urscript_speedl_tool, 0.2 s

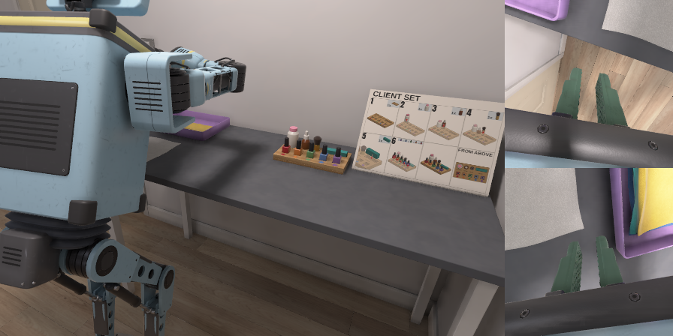R -336 369 1239, 9 98 20, 39 -22 90, 18. L -568 366 1348, 9 97 21, -39 23 -89, 18. Base. Camera 1314, 0 45 89, 100 -1 0

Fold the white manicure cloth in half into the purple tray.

speedl(in_tool([-0.026, -0.082, 0.011, 0.16, -0.02, 0.02]), a=5) # right
rq_move(148) # right
speedl(in_tool([0.012, 0.077, 0.013, -0.16, 0.02, 0.02]), a=5) # left
rq_move(148) # left
set_base([0.000, 0.000, 0.00])
